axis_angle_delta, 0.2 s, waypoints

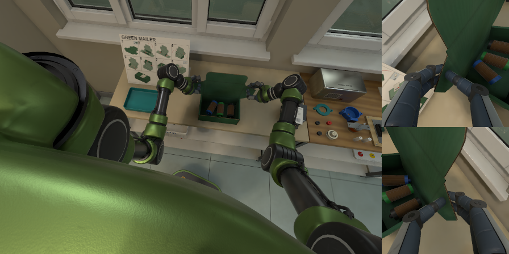R 699 -36 188, 49 60 -63, 87 -24 44, 0, tips 0 -7 144, 12 8 147, -12 10 146. L 613 230 187, 75 -21 -63, -56 -70 -44, 0, tips 0 8 144, 12 -8 146, -12 -10 146. Base. Camera 87 26 909, 35 17 -92, 43 -90 0

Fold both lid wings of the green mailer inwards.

right position: -0.1 -0.2 0.1; rotation: -0.10 0.47 -0.87 2.1; thumb: 0.0 2.4 -1.4; index: 0.0 -2.0 -1.0; middle: 0.0 -2.0 -1.0
left position: 0.0 -0.1 0.1; rotation: -0.11 0.54 0.83 1.8; thumb: 0.0 -2.2 -1.3; index: 0.0 1.9 -1.0; middle: 0.0 1.9 -0.9
base: 0.0 0.0 0.0
